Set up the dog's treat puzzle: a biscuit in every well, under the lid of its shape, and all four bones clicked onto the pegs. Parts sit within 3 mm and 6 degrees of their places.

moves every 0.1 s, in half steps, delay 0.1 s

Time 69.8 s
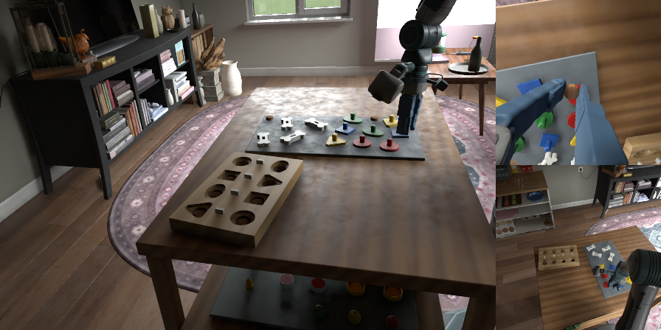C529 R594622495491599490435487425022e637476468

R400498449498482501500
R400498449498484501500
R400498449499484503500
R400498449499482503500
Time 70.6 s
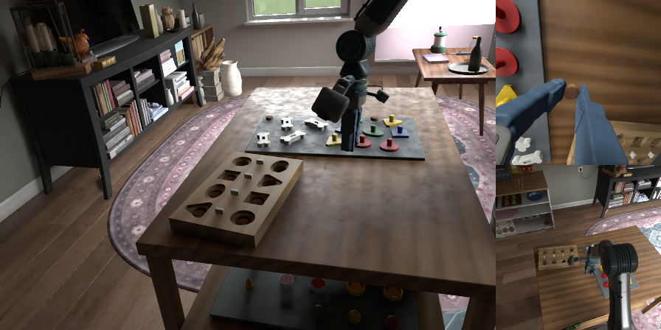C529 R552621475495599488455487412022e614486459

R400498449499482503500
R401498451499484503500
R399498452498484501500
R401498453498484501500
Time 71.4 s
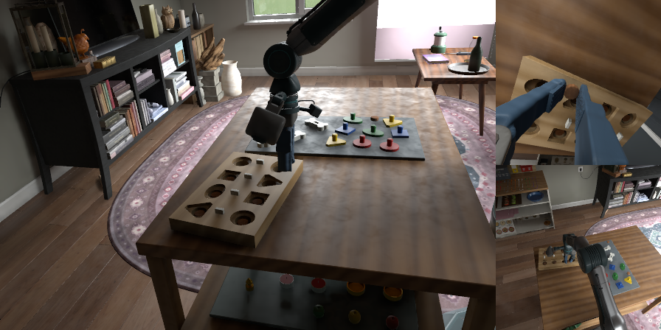C529 R510622455498599487476487404022e592506450

R466520483
R485518495
R496510498
R500502500
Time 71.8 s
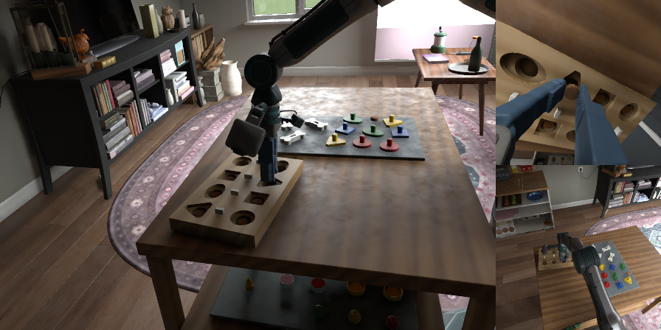C529 R502626451497599487477487404022e586514448

hold
hold
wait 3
R504496502
R505496504
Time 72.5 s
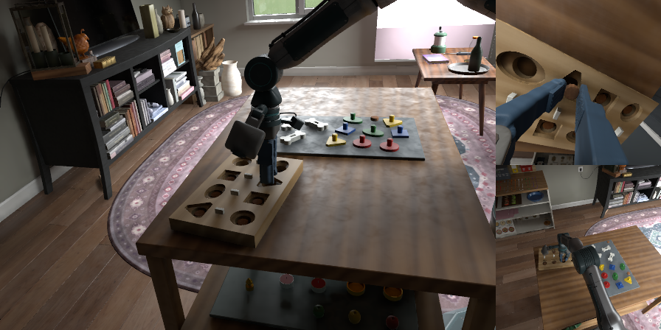C529 R501626451497599487477486404022e586514448

hold
hold
hold
R504500502
R505504504
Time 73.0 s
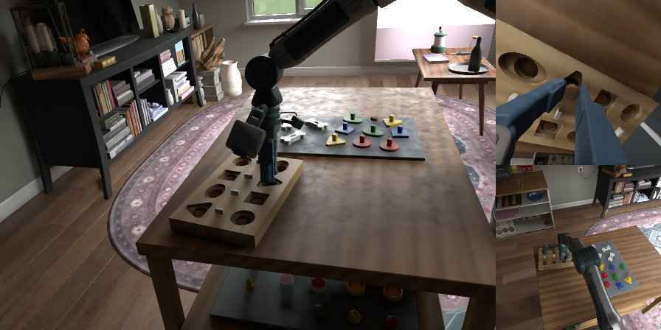C529 R502626451497599487477486404022e586514448

R503504505
R502502503
hold
hold
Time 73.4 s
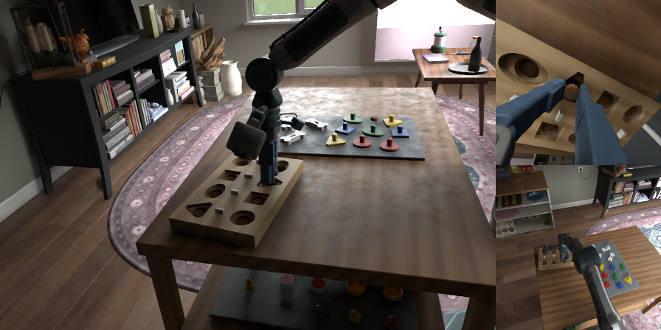C529 R502627452497599487477486404022e586514448

hold
R502498499500500500503
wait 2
R503496501
hold
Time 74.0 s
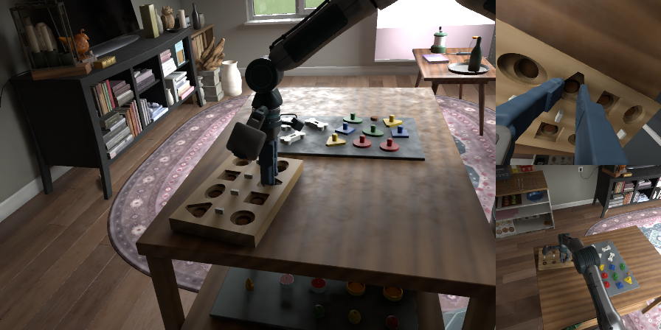C529 R502627452497599487477486404025e586515448

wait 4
R506474501500500500506
R511452507
R533446531500502500500
R556462557500506500500
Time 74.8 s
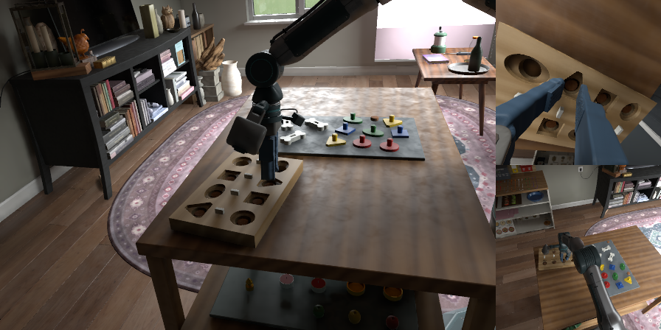C529 R502623452497599487477486404025e588512448

R571480576500510500500
R577492582500514500500
R580498584500516500500
R580498584499516498500
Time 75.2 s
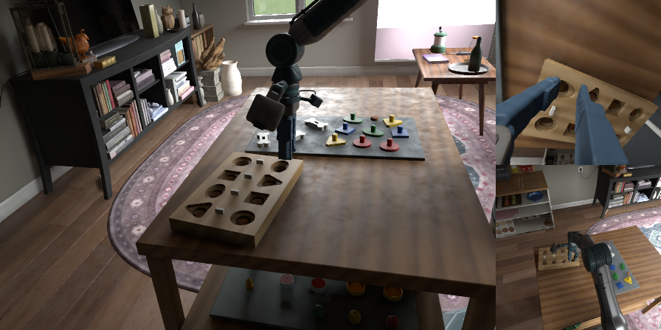C529 R516618466495599487471486405031e596501455

R579498583499514498500
R578498584502514499500
R578498584502514499500
R579496583502516499500
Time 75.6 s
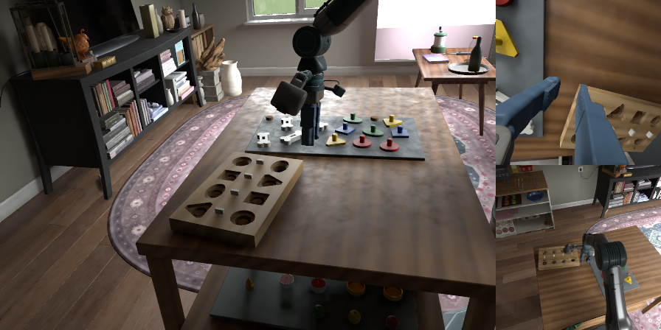C529 R532618484494599487461485409031e605495464

R579498583502516499500
R578498581501516497500
R577498582501514497500
R578498584502514499500
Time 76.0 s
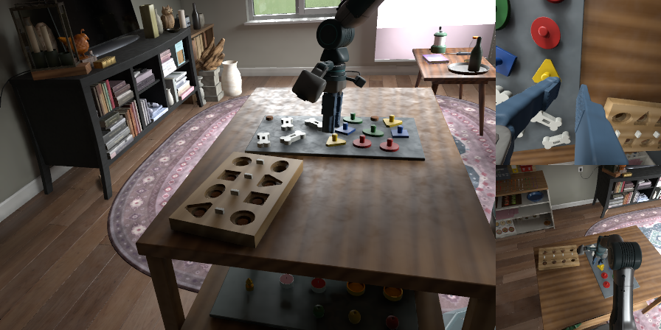C529 R548618501493599487450485414031e614491472

R579498583502516499500
R580498580502516499500
R578496581502514499500
R577496582502514499500
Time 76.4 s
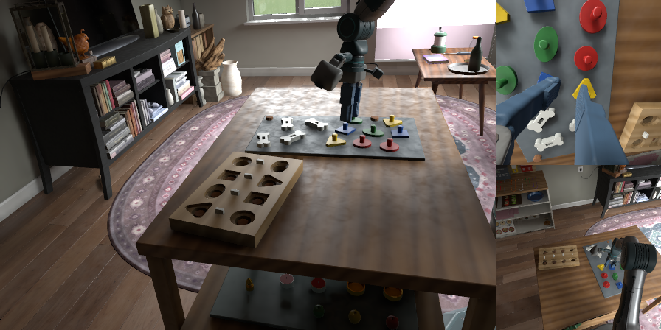C529 R564618519491599488441485420031e623489480

R577498582502514499500
R577498579502514499500
R573500572
R563502564501504497500
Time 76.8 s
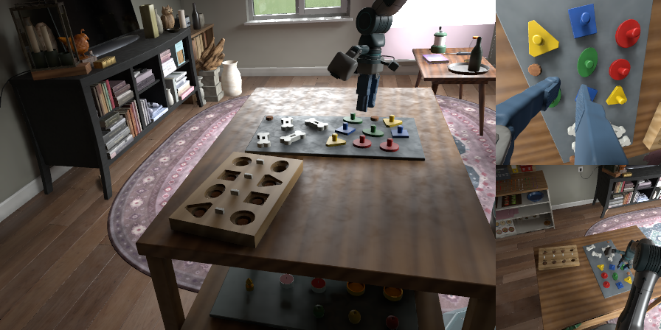C529 R580618536490599489434485427031e631489488

R546512547
R530520529
R515518512
R505510504
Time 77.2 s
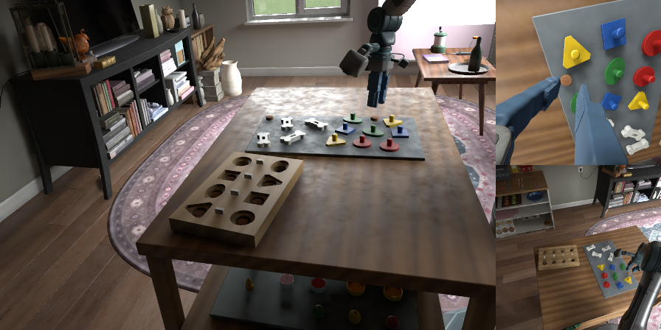C529 R591621547491599489432486428031e635492495

hold
hold
hold
hold
hold
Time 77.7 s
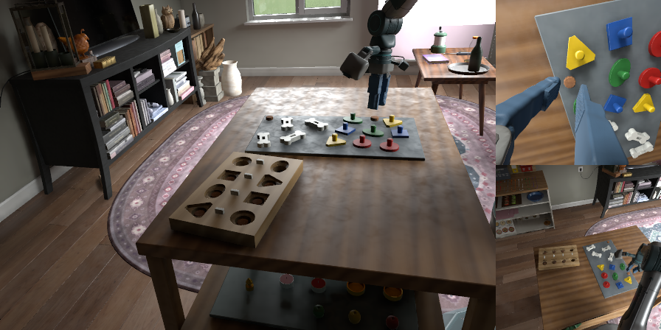C529 R591622548491599490432486428031e634493496

hold
hold
R501498494
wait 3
R501514497501502502500
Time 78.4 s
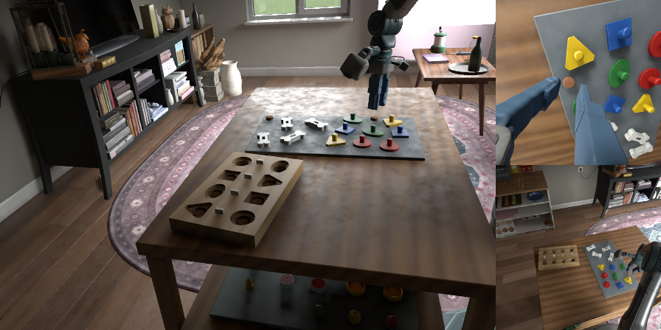C529 R591623547491599490432486428031e634493496

R500532496
R500542496
R501538497
R501528497
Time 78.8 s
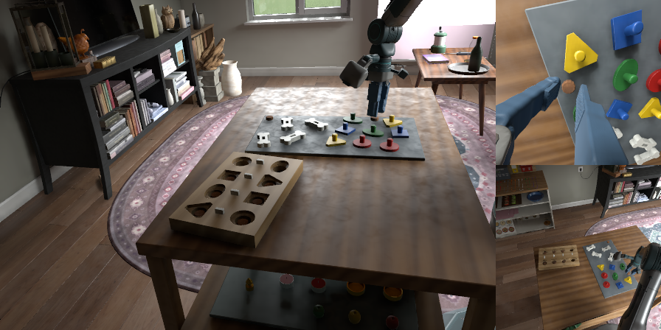C529 R591630547491599490432486428031e633495498

R501518497
hold
hold
hold
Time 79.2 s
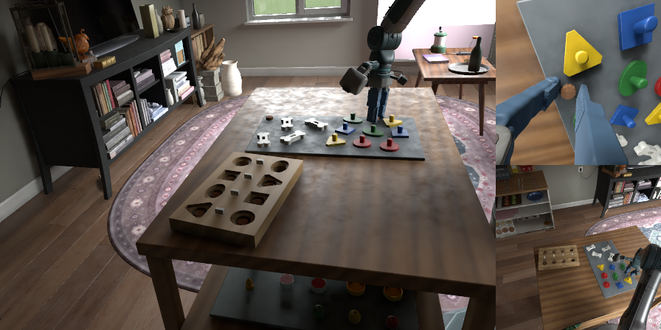C529 R591633547491599490432486428031e632498500

R502498499501500502489
hold
hold
R501498497
hold
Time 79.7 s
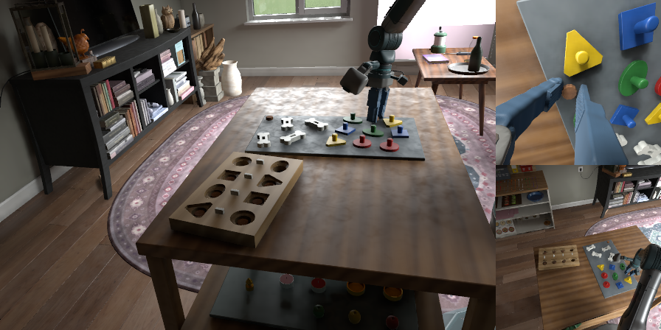C529 R591633547490599490432486428022e632498500

hold
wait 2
R501474497
R497450495
R474438481500502500500
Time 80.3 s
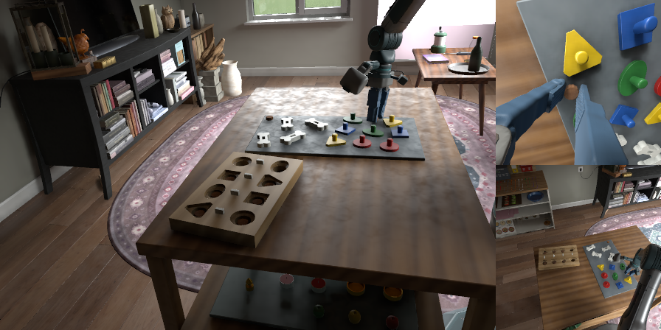C529 R591632547490599490432486428022e632497499

R449444463500504500500
R423464451500506500500
R411484444500508500500
R405498441498510501500
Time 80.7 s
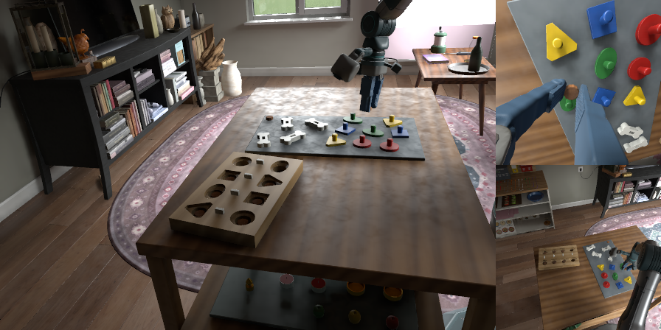C529 R581621541490599491430486430022e630492491

R405498441498510501500
R407496440498510501500
R407494440501510502500
R407496440501510502500
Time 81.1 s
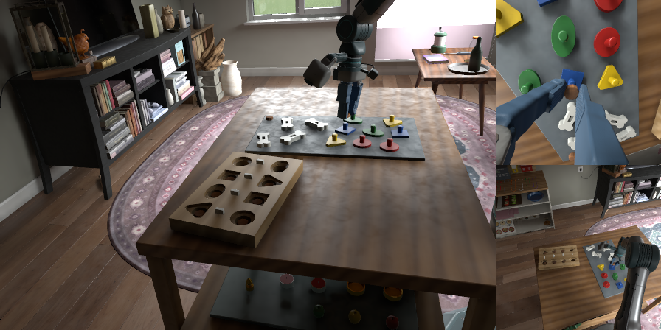C529 R561621529490599491425486436022e620494485

R405498441499510503500
R405498441499510503500
R405496441499510503500
R407496440498510501500
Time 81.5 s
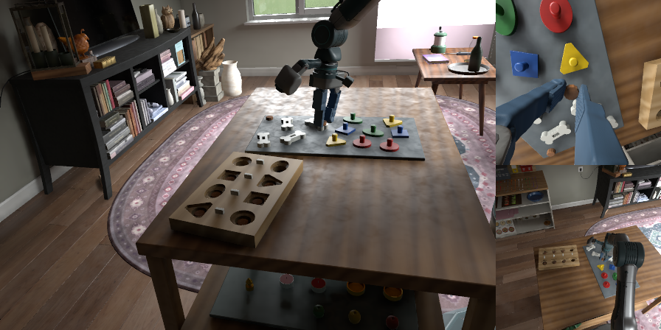C529 R541621517489599492420486441022e610498479

R407496440498510501500
R405496441501510502500
R405496441501508502500
R407496440499508503500
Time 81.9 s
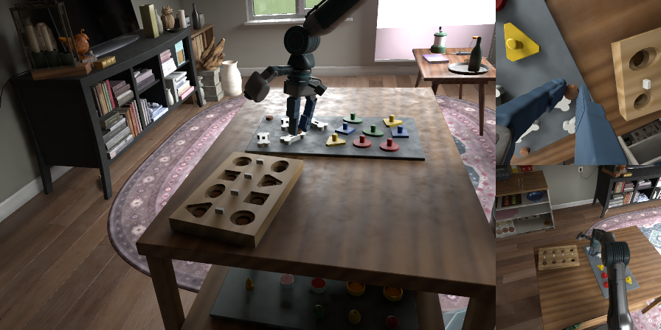C529 R521621505489599493416487448022e600505473

R408496442499510503500
R408496442499510503500
R408498442501508502500
R415500447501506502500
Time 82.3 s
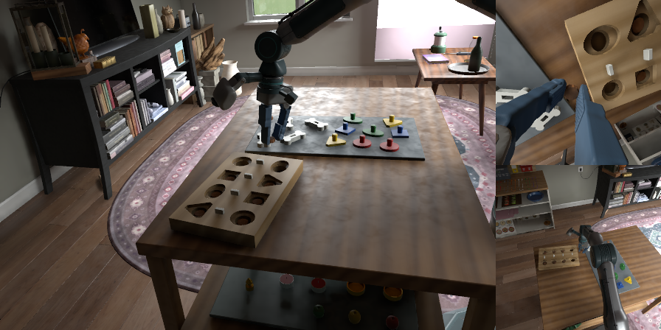C529 R501621493488599493412486454022e590516467

R427502454
R448510469
R468520480
R486518490
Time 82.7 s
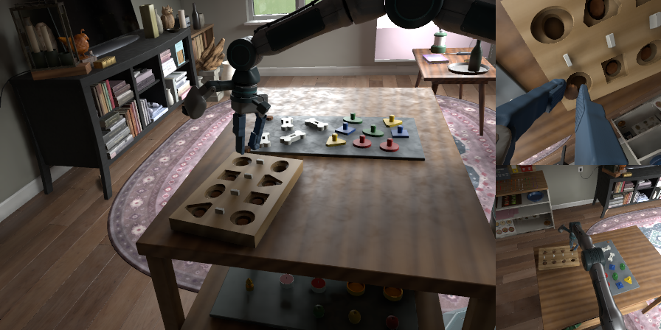C529 R485622484488599494411487456022e581531462

R498510497
hold
R503500501
hold
